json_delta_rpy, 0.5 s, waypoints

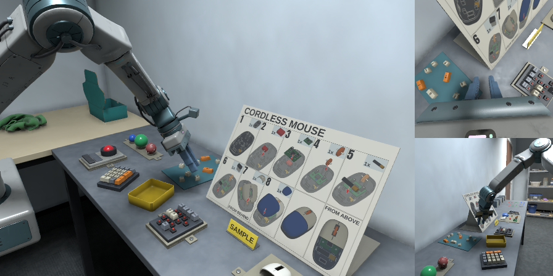R 589 -149 97, 34 -34 -88, -70 -71 0, 22. Camera 138 -791 505, 57 73 -38, 79 -62 -1

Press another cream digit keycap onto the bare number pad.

{"arm": {"position": {"x": 124.7, "y": 39.2, "z": -23.1}, "rotation": {"roll": -0.6, "pitch": -0.7, "yaw": 35.4}}}
